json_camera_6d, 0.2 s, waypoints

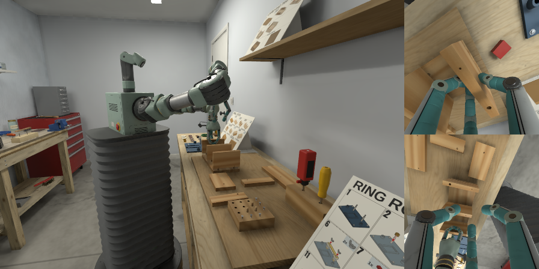R 78 -80 1004, 1 97 22, -100 -1 8, 44, tips 0 -32 146, 26 15 147, -24 14 147. L 74 55 1283, 3 97 24, -21 -23 95, 9, tips 0 22 145, 7 -6 142, -3 -6 145. Base. Camera 462, -1 -97 -22
{"right": {"position": [0.078, -0.080, 1.004], "rotation": [-0.078, 0.223, -0.972, -0.997, -0.012, 0.078], "gripper": 0.044, "thumb": [0.000, -0.032, 0.146], "index": [0.026, 0.015, 0.147], "middle": [-0.024, 0.014, 0.147]}, "left": {"position": [0.074, 0.055, 1.283], "rotation": [-0.977, 0.080, -0.197, -0.210, -0.229, 0.950], "gripper": 0.009, "thumb": [0.000, 0.022, 0.145], "index": [0.007, -0.006, 0.142], "middle": [-0.003, -0.006, 0.145]}, "base": [0.000, 0.000, 0.000]}

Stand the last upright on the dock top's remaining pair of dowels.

{"right": {"position": [0.079, -0.080, 1.004], "rotation": [-0.077, 0.230, -0.970, -0.997, -0.023, 0.074], "gripper": 0.028, "thumb": [0.000, -0.024, 0.146], "index": [0.018, 0.010, 0.147], "middle": [-0.017, 0.009, 0.147]}, "left": {"position": [0.073, 0.063, 1.284], "rotation": [-0.978, 0.074, -0.197, -0.209, -0.217, 0.954], "gripper": 0.013, "thumb": [0.000, 0.025, 0.145], "index": [0.009, -0.007, 0.142], "middle": [-0.005, -0.007, 0.145]}, "base": [0.000, 0.000, 0.000]}
